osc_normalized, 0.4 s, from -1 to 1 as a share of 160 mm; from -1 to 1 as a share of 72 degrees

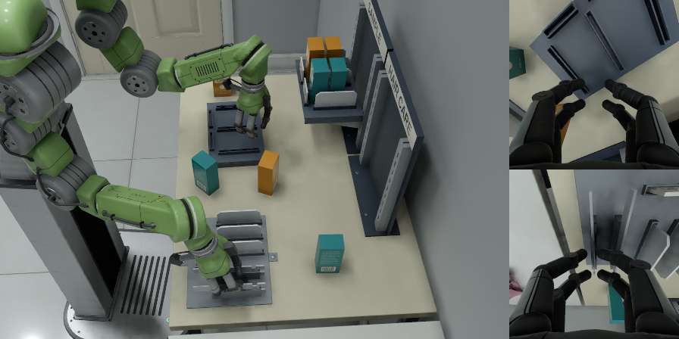R 402 -296 85, 31 1 -95, -12 99 -3, 13, tips 18 -17 145, 18 12 145, -18 12 145, -18 -12 145. L 418 168 94, 0 0 -100, 47 88 0, 28, tips 18 22 147, 18 -21 147, -18 -21 147, -18 21 147. Base. Camera 501 -847 1158, -5 63 -78, 100 7 -1

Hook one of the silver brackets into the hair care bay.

[0.000, 0.000, -0.005, -0.001, 0.004, 0.002, 0.65, 0.000, -0.069, 0.031, 0.000, 0.124, 0.049, 0.000, 0.124, 0.049, 0.000, -0.123, 0.049, -0.281, 0.248, -0.137, 0.003, -0.006, 0.387, 0.55, 0.000, 0.000, 0.000, 0.000, 0.000, 0.000, 0.000, 0.000, 0.000, 0.000, 0.000, 0.000, 0.000, 0.000, 0.000]
